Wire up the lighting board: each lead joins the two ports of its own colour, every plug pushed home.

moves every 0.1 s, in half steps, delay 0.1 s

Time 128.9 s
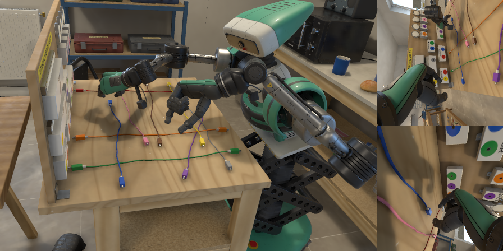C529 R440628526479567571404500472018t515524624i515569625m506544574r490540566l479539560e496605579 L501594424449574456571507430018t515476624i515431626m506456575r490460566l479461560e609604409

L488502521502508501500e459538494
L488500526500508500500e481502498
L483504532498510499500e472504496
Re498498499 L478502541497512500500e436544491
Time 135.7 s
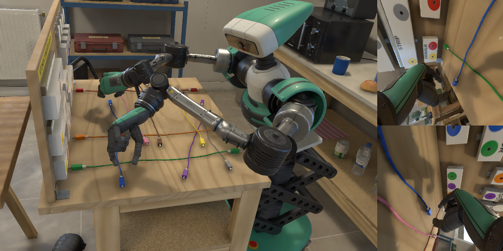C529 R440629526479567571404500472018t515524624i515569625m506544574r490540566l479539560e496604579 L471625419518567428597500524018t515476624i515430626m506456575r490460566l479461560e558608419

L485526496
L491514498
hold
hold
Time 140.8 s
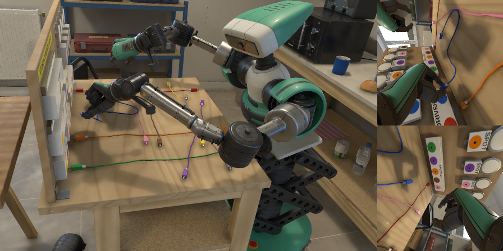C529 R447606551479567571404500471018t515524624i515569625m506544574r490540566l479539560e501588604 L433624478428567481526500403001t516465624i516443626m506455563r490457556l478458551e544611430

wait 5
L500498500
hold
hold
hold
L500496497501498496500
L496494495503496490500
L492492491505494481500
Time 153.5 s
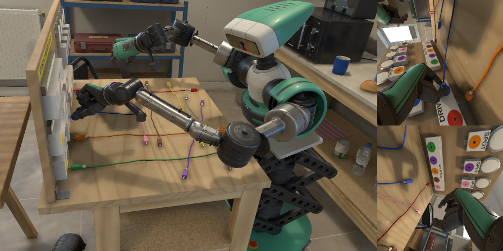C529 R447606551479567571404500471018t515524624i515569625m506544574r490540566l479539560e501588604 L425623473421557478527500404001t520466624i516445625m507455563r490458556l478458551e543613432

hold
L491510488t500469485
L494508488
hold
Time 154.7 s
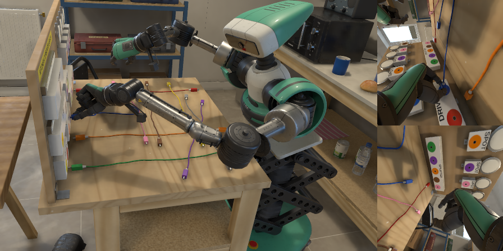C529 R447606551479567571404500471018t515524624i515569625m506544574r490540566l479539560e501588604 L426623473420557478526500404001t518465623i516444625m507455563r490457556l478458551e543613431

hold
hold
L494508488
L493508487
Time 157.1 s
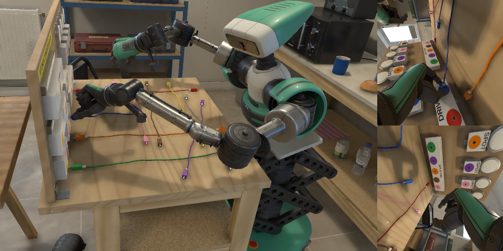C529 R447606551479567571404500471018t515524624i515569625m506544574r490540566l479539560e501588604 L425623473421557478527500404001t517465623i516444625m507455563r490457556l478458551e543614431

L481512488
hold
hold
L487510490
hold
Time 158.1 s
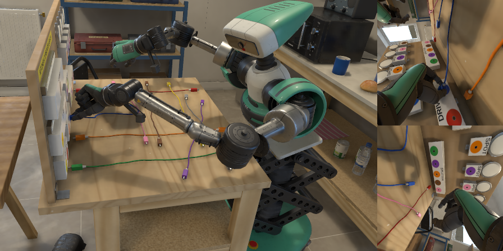C529 R446609549473567569407500464018t515524624i515569625m506544574r490540566l479539560e501589605 L425623473421557478527500404003t517467624i516443626m507455563r490457556l478458551e543614432

R490556470500446500500e507528546 L510494503t500501499i500499499
R490560467498442499500e511530551 L524488506t500502500i500498500
R490562467498440499500e512534550 L544476509t499509500i499490499m500502503r500502503l500500502
R490564467498440499500e514538551 L562470505500498497500t499509501i499488500m500501504r500503504l500501503
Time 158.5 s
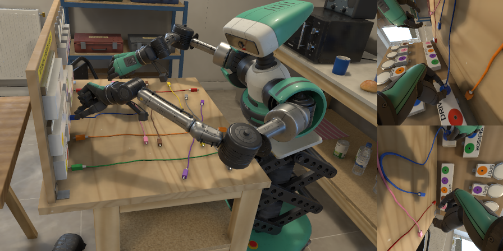C529 R443620542450567555426500433018t515524624i515569625m506544574r490540566l479539560e502594613 L428621473421557478527500404006t517469623i516441625m507455563r490457556l478458551e544613430

R489560469500442500500 L575462492501494496500t499506501i499491500m500501507r500501505l501502506
R489552471499442502500 L582460475502490494500r500501503l500501504e555476454
R490532477497446500500 L589460460503488492500m499500506r500500502l500500502e564476453
R492510484498454499500 L593460448503486492500m499500505r500500502l500500502e574478453
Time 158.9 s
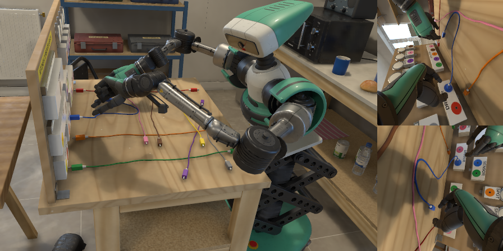C529 R439632534431567529462501408018t515524624i515569625m506544574r490540566l479539560e505602624 L445614470424559473533500406018t516476625i515430625m507456570r490459561l478460556e556608420

R493488492498468499500 L594460444503484492500m500501503r500500502
R497482498500480500500 L595460442503482490500m500500502r500500502
R500484500499490502500 L594460444503482490500r500500502l500500502
L592458443505484491500r500500502
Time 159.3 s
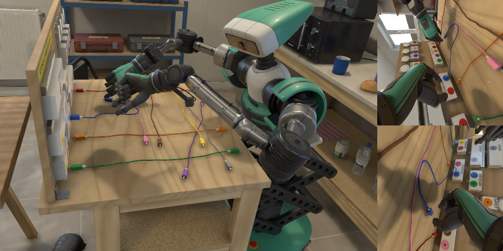C529 R438629533427567517478500403018t515524624i515569625m506544574r490540566l479539560e507602627 L465606459430563466544500410018t516476625i515430625m506457574r490459564l478460558e572605413

L594460441505484491500r500500502l501500501
R500500500 L594458441505484491500
L591460444505484491500l501501501
L582464450505484491500
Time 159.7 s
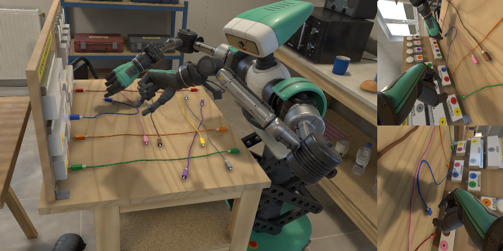C529 R439629533427567516478500402018t515524624i515569625m506544574r490540566l479539560e507602627 L481599449437567462552500415018t516476625i515430625m506457574r490459565l479460559e584604409

L563470461502488494500
L544480473502492497500
L522490484502496497500
hold
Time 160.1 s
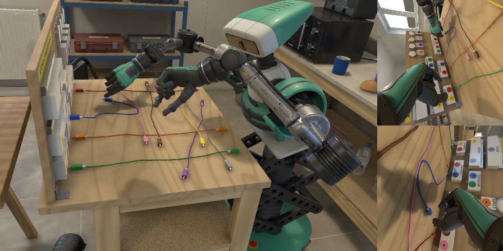C529 R439629533427567516478500402018t515524624i515569625m506544574r490540566l479539560e507602627 L494594441442570459559501419018t516476625i515430625m506457574r490460566l479461560e595603408

hold
hold
R503516502500496500500t500506500i500496500
R506532502500492497500 L502498501
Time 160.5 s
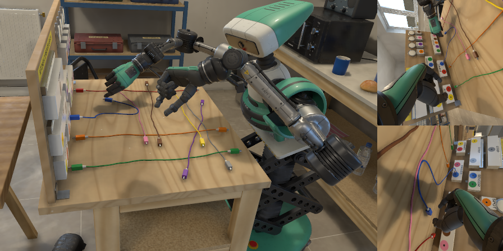C529 R438629533427567516478500402018t515524624i515569625m506544574r490540566l479539560e507602627 L493594441443571459559500419018t516476625i515430625m506457574r490460566l479461560e595603408

R505536504t500506500i500496500
R502524501500498500500t500505500i500496500
R502514501t500504500i500496500
Rt500504500i500495500
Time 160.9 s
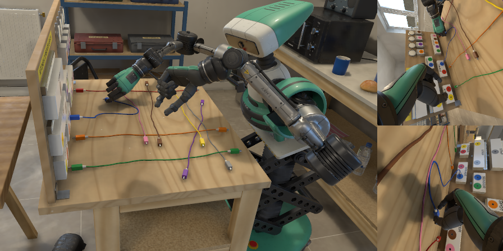C529 R439636533427567514481500402007t515532624i515564625m506544574r490540566l479539560e508605629 L494594441443571459559500419018t516476625i515430625m506457574r490460566l479461560e595603408

Rt500504500i500495500
R500500500t500504500i500495500
Rt500505500i501495500
Rt500503499i500496499
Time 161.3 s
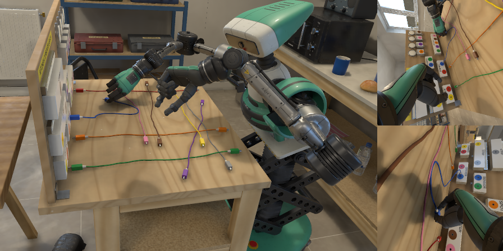C529 R439636533427567514481500402002t515534625i516560626m506544574r490540566l479539560e508605629 L494594441443571459559500419018t516476625i515430625m506457574r490460566l479461560e595603408

Rt501510496i502490496m500500498r500500498l500500498
Rt502516493i503484493m500500497r500500497l501500497 L500500500
Rt502518493i503483493
Rm500500497r500500497l501501497
Rt501514495i502486495m500500497r500500497
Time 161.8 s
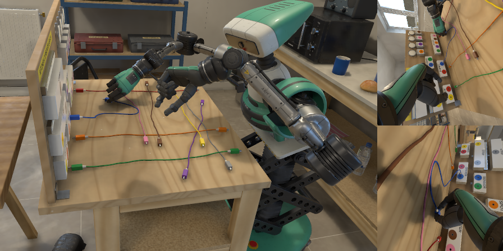C529 R439636533427567514481500402000t515536624i516558625m506544572r490540564l479539557e508605629 L494594441443571459559500419018t516476625i515430625m506457574r490460566l479461560e595603408

R500494500500498500500t501507498i501493498m500500497l500500498
R500482500500494500500m500500497r500500497l500500498
R499464494500488500500m500500497l500500498
R501446483500482500500m500500497r500501497l500501498
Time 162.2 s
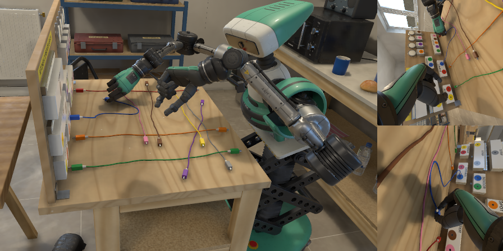C529 R439635533427567513483500401001t515536624i516559625m506544568r490540561l479540554e508605629 L494594441443571459559500419018t516476625i515430625m506457574r490460566l479461560e595603408

R502438461500480500500
R502438436500482500500m500500497l500501499e479468458
R502444416500484500500r499501499l500501499e471468440
R503444404499484502500e469470428
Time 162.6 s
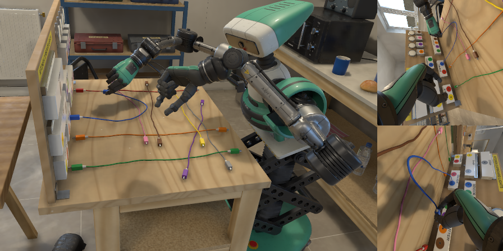C529 R439622523426567503497500400001t515536624i516559625m506544565r490541558l478541552e504598621 L494594441443571459559500419018t516476625i515430625m506457574r490460566l479461560e595603408

R504448400500484500500t501508498i502492497m500501499l500501499e471474420
R504446400499486502500t501510497i502490496r500501499e477474419
R504446400499486502500t501512496i502488496e480478414
R504448400499486502500t502514496i502487496r500501499e486478411
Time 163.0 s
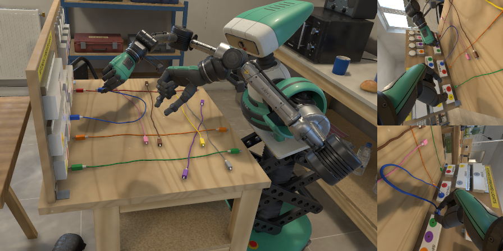C529 R440613506426567496506500400002t515535624i516559625m506545563r490542557l478542551e500594609 L494594441443571459559500419018t516476625i515430625m506457574r490460566l479461560e595603408

R501450404500484500500t502516495i502485495r500501499e491480410
R496454411500484500500t502517494i502483494e497484412
R485466425499484502500i502483493e500492419
R470480444499486502500
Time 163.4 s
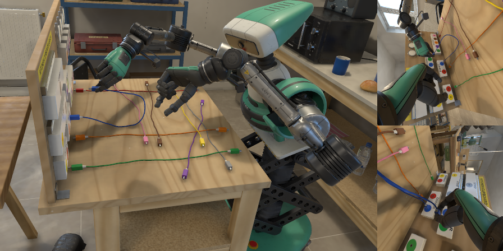C529 R440603486427568488516501401001t515536624i516559625m506545563r490543556l478542551e498590590 L494594441443571459559500419018t516476625i515430625m506457574r490460566l479461560e595604408

R462496468499488502500
R465502483497490500500
R476504494
Rt502514495i502486495
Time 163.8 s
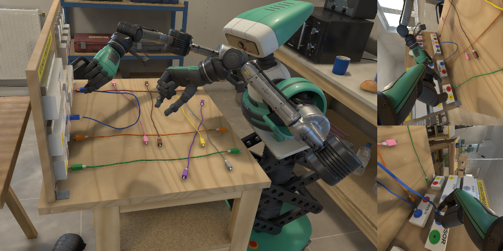C529 R434601477429568482525500403001t515536624i516558625m506545563r490543556l478542551e498591579 L494594441443571459559500419018t516476625i515430625m506457574r490460566l479461560e595603408

Rt501508497i501491497m500500499
Rt501507498i501493498
R500500500
Rm500500501
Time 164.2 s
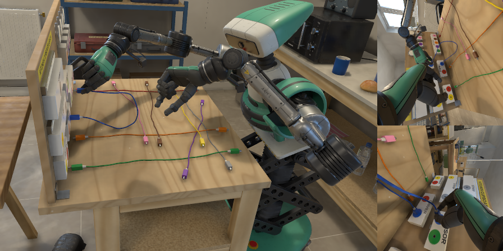C529 R433601477429567481526499403002t515535624i516558625m506545562r490543556l478542551e498592578 L494594441443571459559500419018t516476625i515430625m506457574r490460566l479461560e595603408

hold
hold
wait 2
R491494498502500497500
R485492496503502492500
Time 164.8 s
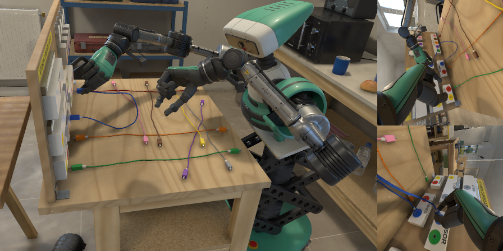C529 R432602477429567481526500403002t515535624i516559625m507545563r490543556l478542551e499592577 L494594441443571459559500419018t516476625i515430625m506457574r490460566l479461560e595603408

R485494493
R486498495
R487498497
R487498497500500500500
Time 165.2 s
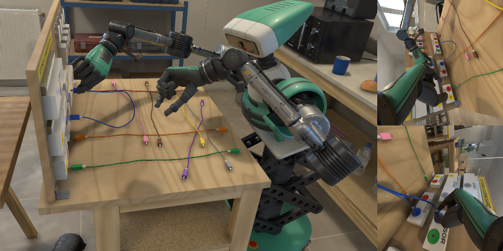C529 R429601476431570482525500403002t515535624i516559625m506545563r490543556l478542551e500591572 L494594441443571459559500419018t516476625i515430625m506457574r490460566l479461560e595603408

R488500499
R487502500
R489502501t501509497i501492497
Rt501510497i502490497
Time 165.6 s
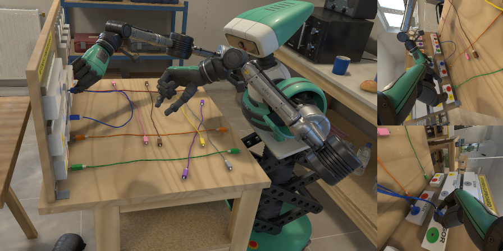C529 R428601476431570482525500403002t516535624i516559625m506545563r490543556l478542551e500592570 L494594441443571459559500419018t516476625i515430625m506457574r490460566l479461560e595603408

Rt500507498i501493498
Rt500509497i502491497
Rt500511497i502489496
Rt501517494i503482493
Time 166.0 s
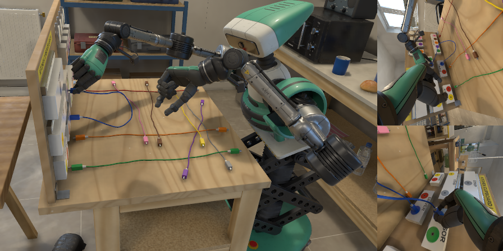C529 R427601476431570482525500403002t517536624i516559625m506545563r490543556l478542551e500592569 L494594441443571459559500419018t516476625i515430625m506457574r490460566l479461560e595603408

R497498500t502526489i504474488
R494498501t502529487i505472486
R492498501
R487500500m500500499
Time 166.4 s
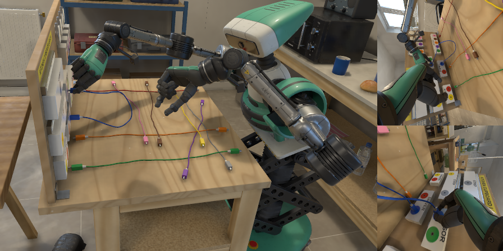C529 R427601476431570482525500403000t517536624i516558625m506545563r490543556l478542551e501592568 L494594441443571459559500419018t516476625i515430625m506457574r490460566l479461560e595603408

R484502501
R483502502
hold
hold
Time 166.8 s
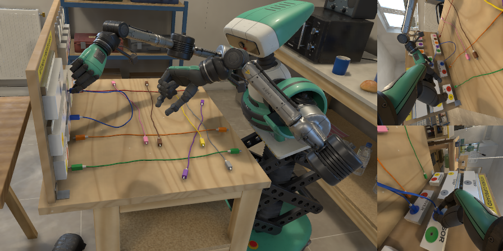C529 R426601475431570482526500403000t518537624i516558625m507545562r490543556l478542551e501592567 L494594441442571459559500419018t516476625i515430625m506457574r490460566l479461560e595603408

hold
R486504505t500530486i506470485
R485504506t500531485i507469483
R482504507
R478504506i507468483
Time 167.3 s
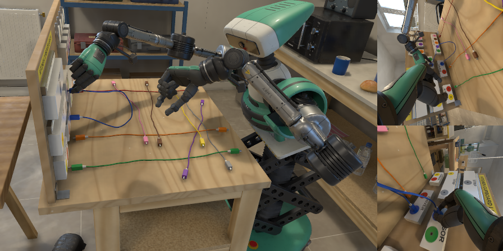C529 R426601475431570482526500403000t518537624i516558625m507545562r490543556l478542551e501592566 L494594441442571459559500419018t516476625i515430625m506457574r490460566l479461560e595603408

hold
hold
Rt501532484i506469483
hold
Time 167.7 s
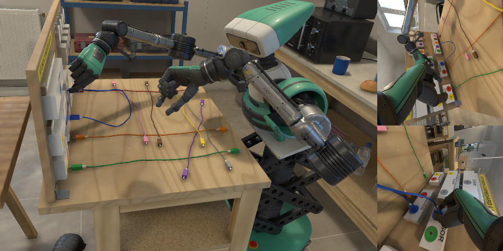C529 R426600475432570481526500403000t519537624i516558625m507545562r490543556l478542551e502591565 L494594441442571459559500419018t516476625i515430625m506457574r490460566l479461560e595603408

hold
hold
hold
R488506506
R492506507
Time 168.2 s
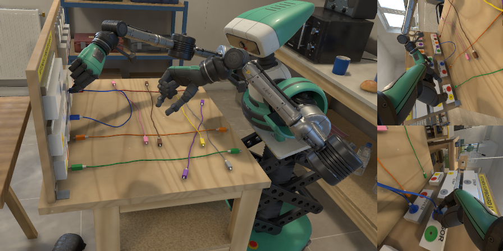C529 R425600475431570481526500403000t519538624i517559625m507545562r490543556l478542551e502591565 L494594441442571459559500419018t516476625i515430625m506457574r490460566l479461560e595603408

R492506507
hold
hold
hold
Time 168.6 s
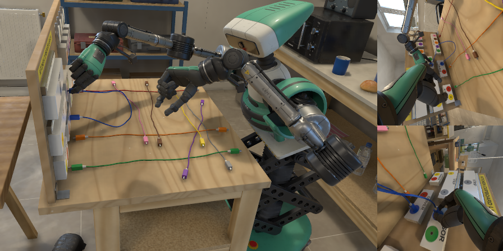C529 R426601475431570482526500403000t519537624i517559625m507545562r490543556l478542551e501592567 L494594441443571459559500419018t516476625i515430625m506457574r490460566l479461560e595603408

R486502505
R484504505
R481504505
R478504506
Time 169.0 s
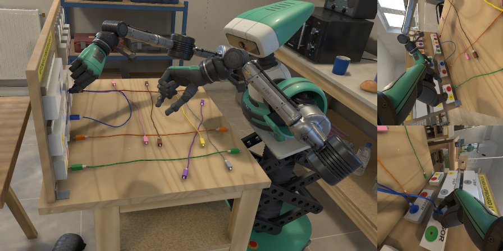C529 R425601475431570481526500403000t519538624i517559625m507545562r490543556l478542551e501592566 L494594441442571459559500419018t516476625i515430625m506457574r490460566l479461560e595603408

hold
hold
R481508505
hold
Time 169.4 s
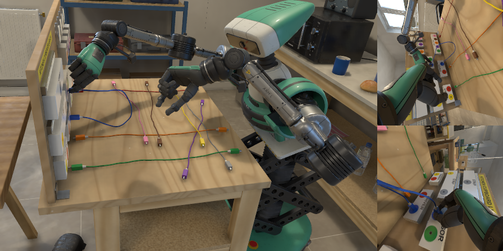C529 R425600475431570481526500403000t520538623i517559625m507545562r490543556l478542551e502591565 L494594441442571459559500419018t516476625i515430625m506457574r490460566l479461560e595603408

hold
hold
R485506506
R489506507
R491506505
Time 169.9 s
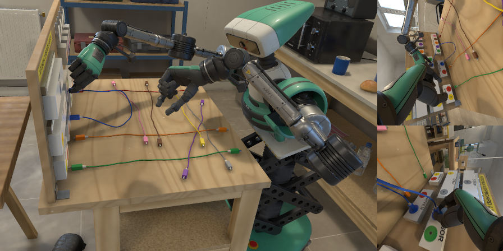C529 R425600475431570481526500403000t520538623i517559625m507545562r490543556l478542551e502591565 L494594441442571459559500419018t516476625i515430625m506457574r490460566l479461560e595603408

hold
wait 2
R488504506
R487504507
R484506508
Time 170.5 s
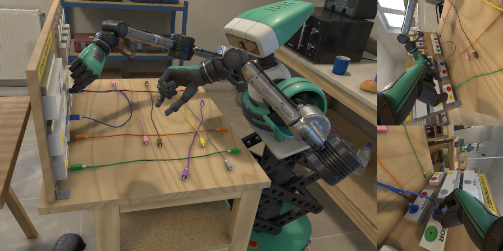C529 R425600475431570481526500403000t520538623i517559625m507545562r490543556l478542551e501592566 L494594441442571459559500419018t516476625i515430625m506457574r490460566l479461560e595603408

R482506507
R479506507
R477506507
R477508507
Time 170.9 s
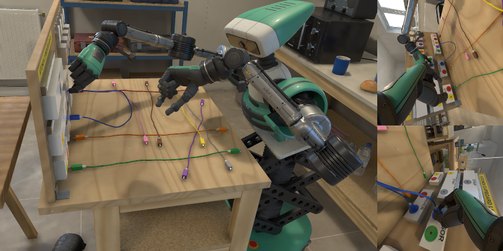C529 R425600475431570481526500404000t520538623i517559625m507545562r490543556l478542551e502592565 L494594441442570459559500419018t516476625i515430625m506457574r490460566l479461560e595603408

hold
hold
hold
hold
hold
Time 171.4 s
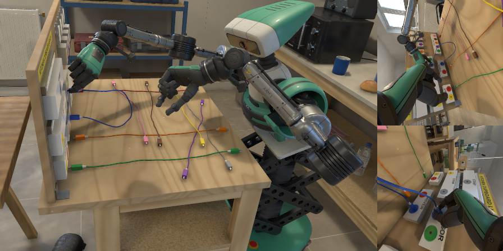C529 R425600475431570481526500404000t521538623i517559625m507545562r490543556l478542551e502592564 L494594441442571459559500419018t516476625i515430625m506457574r490460566l479461560e595603408

R485508506
R489506507
R491506508
R489506507
hold
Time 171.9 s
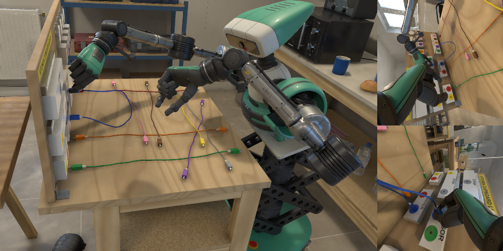C529 R425600475431570481526500403000t520538623i517559625m507545562r490543556l478542551e501592566 L494594441443571459559500419018t516476625i515430625m506457574r490460566l479461560e595603408

hold
hold
R495502504t500523489i504474488
R502498501t500508497i501491497
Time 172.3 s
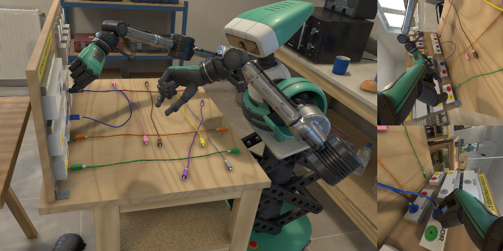C529 R425600475431570481526500403000t520538623i517559625m507545562r490543556l478542551e501592566 L494594441442571459559500419018t516476625i515430625m506457574r490460566l479461560e595603408

R503498500t500499500i500501500
R502498501t500499500i500501500
R506498505497500508500t500498500i500501500
R515498507492500514500t500498500i500501500e483504558
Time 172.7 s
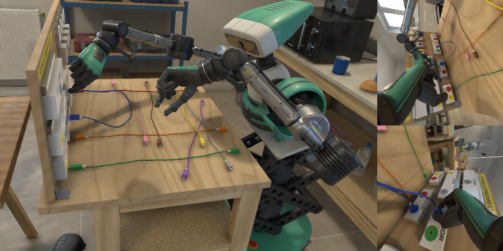C529 R425600475431570482525500403003t520536624i516562626m507545562r490543556l478542551e501592567 L493594441443571459559500419018t516476625i515430625m506457574r490460566l479461560e595603408

R527502508487500523500t499493500i500505500m500500502r500499501l500499501
R535502510482500529500t497489500i499510499r500497503l500500503
R534502509484498528500t497490501i499507500m500499507r500498506l500499504
R526502505487498520500t497494501m500500506r500499504l501497504
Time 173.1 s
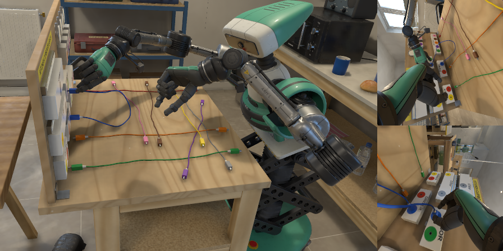C529 R430600477420555476525495403014t518528624i516568625m507545564r490541558l478541553e498593581 L494594441443571459559500419018t516476625i515430625m506457574r490460566l479461560e595604408

R514502501494498511500m500500506r500500503l501498505
Rm500500502r500500502
Rt499500500m500500502r500500502
Rm500500502r500500502l500500502
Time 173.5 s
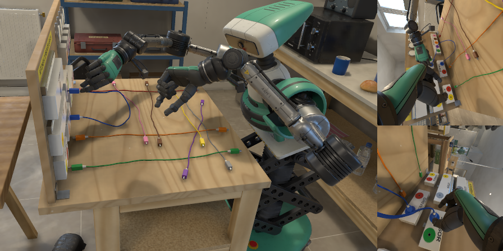C529 R433600477416548474526493404019t516524625i515570626m507545570r490540562l479539558e497594588 L494594441443571459559500419018t516476625i515430625m506457574r490460566l479461560e595604408

Rr500500502
Rm500500502r500500502
Rr500500502
hold
Rm500499501
R497502498t500506500i500494500
R486508495499502502500
